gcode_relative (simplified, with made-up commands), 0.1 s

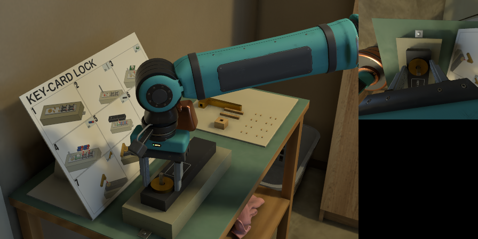R 689 355 85, 0 1 -100, 99 17 0, 58. Camera 321 1074 701, 36 -79 -50, -92 -40 -2

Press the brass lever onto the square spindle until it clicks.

G91 G1 X-0.5 Y-0.8 Z9.9
